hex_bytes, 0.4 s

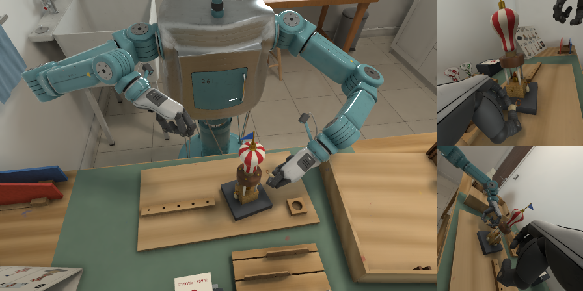R -102 485 450, 22 97 -14, 82 -26 -50, 13, tips 17 27 106, 17 67 108, 6 44 74. L 141 619 405, -52 84 17, 52 15 84, 3, tips 18 -33 106, 18 -58 108, 6 -44 67. Base. Camera 668, -1 76 65, 100 1 0

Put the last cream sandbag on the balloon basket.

800800800800800800DB28008008008008008008008008007F07637F39F8937541FE0800800800800800800800800800800800800
